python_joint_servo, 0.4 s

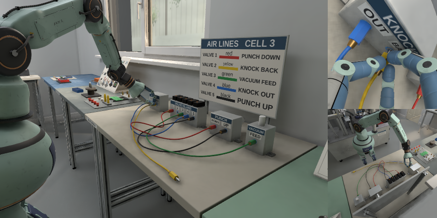R joints -36 54 84 92 -38 3, 607 289 52, 68 -21 -70, 14 -91 40, 7, tips 0 -3 144, 14 8 146, -7 15 148. Torso joints 274. Base. Camera -2 -705 349, 55 79 -28, 82 -57 0
arm.servo_j([-0.624, 0.947, 1.471, 1.602, -0.669, 0.049])
arm.gripper.move(0.007)
arm.move_thumb(0.000, -0.003, 0.144)
arm.move_index(0.014, 0.008, 0.146)
arm.move_middle(-0.007, 0.015, 0.148)
torso.move(0.274)
base.move(0.000, 0.000, 0.000)

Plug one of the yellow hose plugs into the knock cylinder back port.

arm.servo_j([-0.618, 0.954, 1.453, 1.606, -0.665, 0.037])
arm.gripper.move(0.000)
arm.move_thumb(0.000, 0.011, 0.134)
arm.move_index(0.014, 0.008, 0.147)
arm.move_middle(0.001, -0.002, 0.142)
